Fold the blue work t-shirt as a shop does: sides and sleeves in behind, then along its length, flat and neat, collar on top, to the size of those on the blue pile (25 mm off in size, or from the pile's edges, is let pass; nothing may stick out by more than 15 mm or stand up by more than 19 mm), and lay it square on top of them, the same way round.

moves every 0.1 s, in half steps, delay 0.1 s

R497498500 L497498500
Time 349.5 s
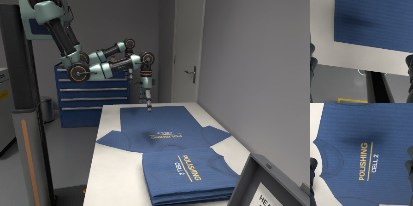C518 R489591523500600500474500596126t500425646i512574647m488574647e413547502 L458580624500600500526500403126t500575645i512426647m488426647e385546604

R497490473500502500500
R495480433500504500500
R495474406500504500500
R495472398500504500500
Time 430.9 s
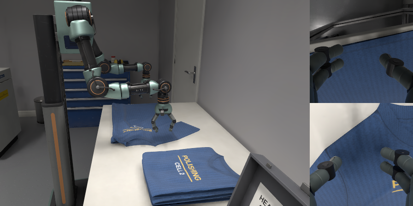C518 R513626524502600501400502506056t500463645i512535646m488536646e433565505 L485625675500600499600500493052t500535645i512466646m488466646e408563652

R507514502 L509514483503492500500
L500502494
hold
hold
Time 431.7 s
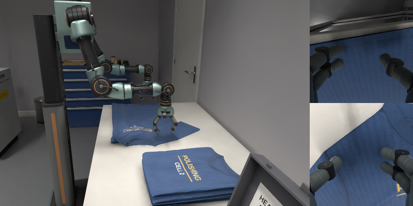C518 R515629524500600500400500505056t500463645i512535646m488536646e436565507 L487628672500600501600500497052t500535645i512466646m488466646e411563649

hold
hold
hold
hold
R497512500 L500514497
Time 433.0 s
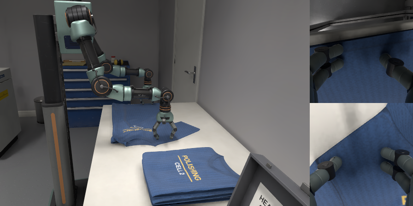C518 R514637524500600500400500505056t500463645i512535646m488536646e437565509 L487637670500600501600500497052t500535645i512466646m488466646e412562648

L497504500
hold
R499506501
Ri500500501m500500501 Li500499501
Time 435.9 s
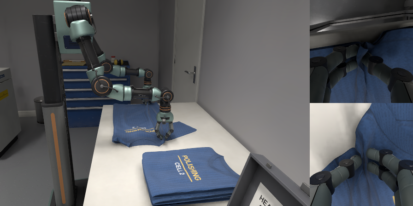C518 R514637524500600500400500505005t500492647i512514647m488515647e437565509 L487637670500600501600500497002t500508647i512489647m488489647e413562648

Rt500508496i500495498m500495498 Li500507499
Rt500519490i500486494m500486494 Li500507499
Rt500529483i500479490m500479490 Lt500491496i500506497m500507498
Rt500531481i500476489m500476489 Lt500481490i500513493m500515494
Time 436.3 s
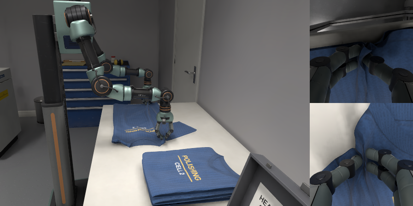C518 R514637524500600500400500505003t500493646i512513647m488513647e437565509 L487637670500600501600500497001t500509647i512492648m488488647e413562648

Lt500472483i500520489m500522490
Lt500470481i500523488m500523488
Lm500523489
Lt500471482
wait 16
R497502497 L497500500
R497496497 L496494498
R496492498 L494488500
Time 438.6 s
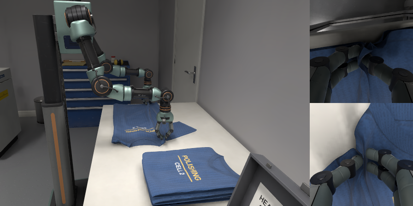C518 R514637524500600500400500505002t500494646i512513647m488513647e437565509 L487637670500600501600500497000t500508646i512492647m488491646e413562648

R494488497 L494484500
R494484497 L493484501
R494484497 L493484501
R494484500 L496484501
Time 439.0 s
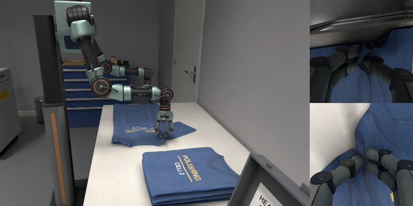C518 R514634523500600500400500505002t500494646i512513647m488513647e436565508 L486634670500600501600500497000t500508646i512492647m488491646e411563648

R493484498 L496484501
R494484497 L493484501
R493484498 L492484500
R492482497 L492484500
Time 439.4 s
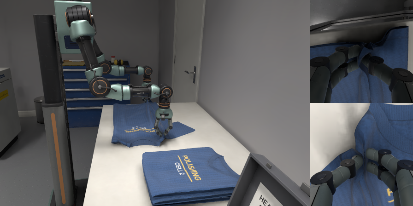C518 R513631523500600500400500506002t500494646i512513647m488513647e435565507 L486630671500600501600500497000t500508646i512492647m488491646e410563648

R492484497 L490484501
R493488498
L497496500
hold
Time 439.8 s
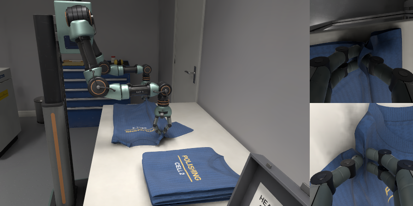C518 R511629523500600500400500505002t500494646i512513647m488513647e433565506 L484628671500600501600500497000t500508646i512492647m488491646e408564648

R500500500
hold
hold
hold
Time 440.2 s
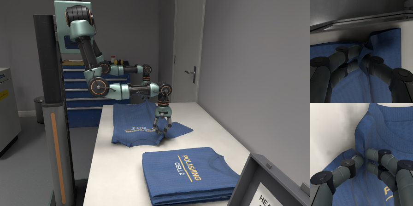C518 R511629523500600500400500505002t500494646i512513647m488513647e433565506 L485628671500600501600500497000t500508646i512492647m488491646e408564648

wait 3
R494486500 L493486498
R489472500500500497500 L489474497500502497500
R484468498 L487468498
R483468499500500497500 L484468498500502497500
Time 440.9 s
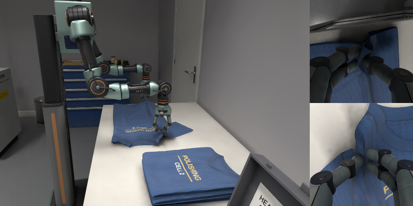C518 R511626523501600500400501505002t500494646i512513647m488513647e432565505 L484626670501600501600499497000t500508646i512492647m488491646e407564648

R484468498500498497500 L484468498500502497500
R484470498500498497500 L484470498500502497500
R484470498 L484470498
R484468498501500499500 L483470497500502497500
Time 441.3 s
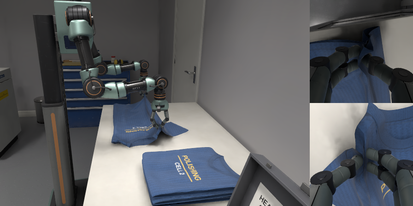C518 R507619523503600500400503505002t500494646i512513647m488513647e429565502 L481619670503600501600497495000t500508646i512492647m488491646e402566648

R483470499502498496500 L483470497
R482470498 L483468497500502497500
R482468498500498497500 L480468497502504496500
R479468498500498494500 L477470496502506496500
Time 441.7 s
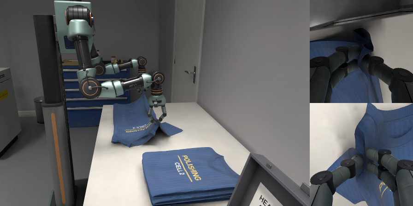C518 R504613522505600501400505504002t500494646i512513647m488513647e426565498 L478612669505600501600495494000t500508646i512492647m488491646e399566648

R479468498502498493500 L480470497502506493500
R479468498502496493500 L479468498502506493500
R477468496500496494500 L477468496502506496500
R477470496500498494500 L477470496502506496500
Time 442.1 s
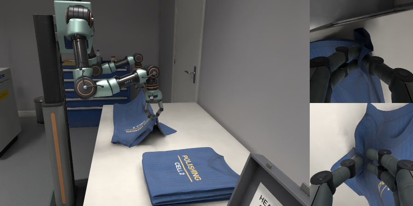C518 R499605522511599501401510501002t500494646i512513647m488513647e420564491 L473605668510599503599490489000t500508646i512492647m488491646e392568649

R477470496500498494500 L477470496502506493500
R476468495502496493500i500477489 L475468496502508493500
R475468496502496493500 L475466496502508493500
R473468498500496494500 L475468496502506493500
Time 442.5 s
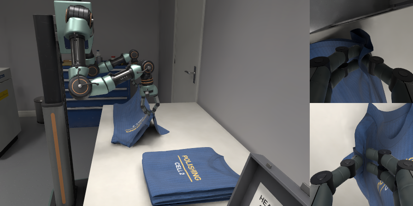C518 R496600521515599502401515500002t500494646i512513647m488513647e417562486 L469599667514599503598486484000t500508646i512492647m488491646e387568650

R473466495500496494500 L472468496500506494500
R475470496500498494500 L475470496500506494500
R484482498502498496500 L484482498
hold
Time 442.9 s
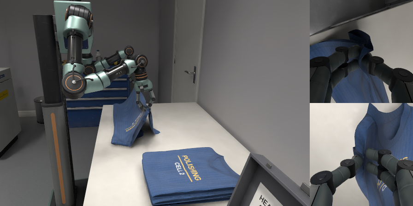C518 R490593520519598502402519498002t500494646i512513647m488513647e414557478 L464593666519598504596482480000t500508646i512492647m488491646e380567654

hold
hold
R497498500
hold
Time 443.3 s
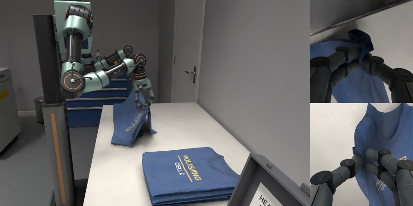C518 R490593520520598503402520497002t500494646i512513647m488513647e414556476 L463592666519598503596482479000t500508646i512492647m488491646e380567655

L494498500
L496498501
hold
hold
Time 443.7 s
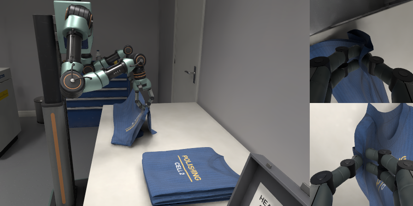C518 R490592520520598503402520497002t500494646i512513647m488513647e414556475 L463592666519598503596482479000t500508646i512492647m488491646e379567655

hold
L497498500
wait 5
R500498500 L500498500 B499500500
R503498500 L503498500 B498500500
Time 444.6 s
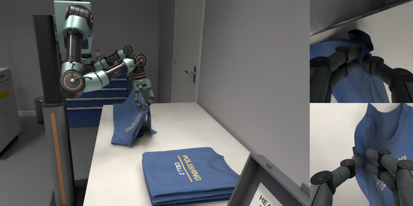C518 R490593520520598503402520497002t500494646i512513647m488513647e414556475 L463592666519598503596482479000t500508646i512492647m488491646e380567655

R506498500 L504498502 B497500500
R507498502 L507498502 B495501500
R508498503 L510498502 B494501500
R511496503 L511498503 B493501500
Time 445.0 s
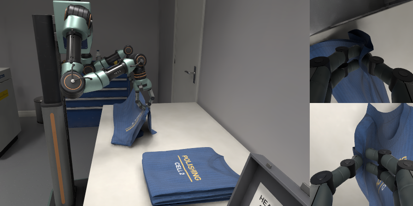C518 R490593520520598503402520497002t500494646i512513647m488513647e414557476 L463592666519598503596482479000t500508646i512492647m488491646e380567654

R513496502 L513498505 B492501500
R517498501 L517498503 B491501500
R518498502 L518498502 B491501500
R518498502 L518498502 B490501500
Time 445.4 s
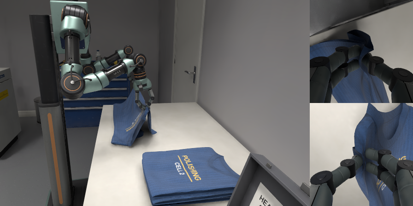C518 R490592520520598503402520497002t500494646i512513647m488513647e413558479 L463592667519598503596482479000t500508646i512492647m488491646e380567653

R520498503 L520496503 B489501500
R523498504 L521498505 B488501500
R523498504 L523498504 B487501500
R525498504 L525498504 B486502500
